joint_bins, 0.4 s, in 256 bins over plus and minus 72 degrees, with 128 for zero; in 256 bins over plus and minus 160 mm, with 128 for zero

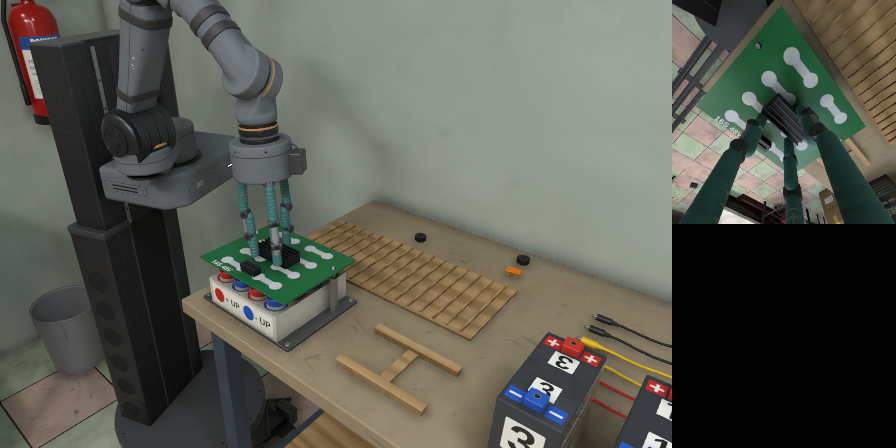R joints 65 -57 12 124 -15 47 2, 425 -191 109, 7 -4 -100, 34 94 -1, 52. Torso joints 751. Base. Camera 816 -867 563, -33 82 -46, 93 37 0

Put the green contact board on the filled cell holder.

128 128 131 130 129 122 130 79 128 128 128 128
